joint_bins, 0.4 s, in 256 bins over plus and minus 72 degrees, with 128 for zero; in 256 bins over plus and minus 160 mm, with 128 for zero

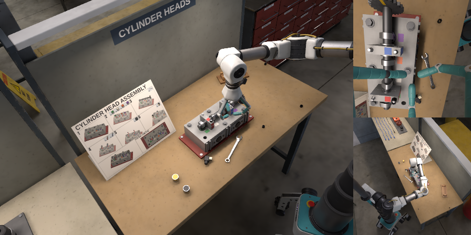R joints 68 25 -62 79 -115 102 101, 582 -59 973, 2 0 -100, -59 81 -1, 26, tips 0 -19 167, 17 10 167, -17 9 168. Torso joints 440. Base. Camera 398 783 1952, 32 -58 -75, -92 -38 -10

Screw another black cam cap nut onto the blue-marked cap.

122 143 119 148 132 119 66 37 128 128 128 128 128 128 128 128 128 128 128 128 128
